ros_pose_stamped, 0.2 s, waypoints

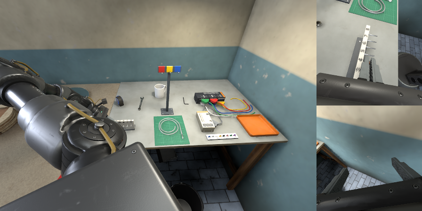R 476 -464 370, 78 -1 -63, 7 -99 10, 110. L 167 668 74, 59 -32 -74, -48 -88 0, 4. Base. Head 58 38. Camera 95 73 641, 41 67 -62, 85 -53 0
right_pose: {position: {x: 0.4755, y: -0.4644, z: 0.3701}, orientation: {x: 0.901, y: 0.055, z: 0.430, w: 0.031}}
right_gripper: {position: 0.1100}
left_pose: {position: {x: 0.1672, y: 0.6680, z: 0.0745}, orientation: {x: 0.905, y: -0.230, z: 0.348, w: 0.087}}
left_gripper: {position: 0.0042}
base: {forward: 0.0000, left: 0.0000, turn_left: 0.000}
head: {pan: 1.015, tilt: 0.669}

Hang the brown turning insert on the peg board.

right_pose: {position: {x: 0.4757, y: -0.4647, z: 0.3699}, orientation: {x: 0.901, y: 0.055, z: 0.430, w: 0.031}}
left_pose: {position: {x: 0.1671, y: 0.6679, z: 0.0744}, orientation: {x: 0.905, y: -0.230, z: 0.347, w: 0.087}}
left_gripper: {position: 0.0196}
base: {forward: -0.0001, left: 0.0000, turn_left: -0.001}
